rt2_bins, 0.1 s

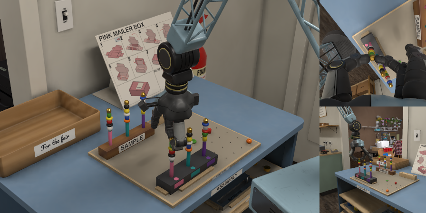R 539 214 166, 9 -2 -100, 97 -24 9, 9, tips 0 -18 157, 30 97 176, 0 14 159, -30 101 174. Camera -453 796 919, 77 -42 -49, -47 -88 1

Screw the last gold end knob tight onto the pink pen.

0 128 128 128 127 128 127 255 128 128 128 128 128 128 128 128 128 128 128 128
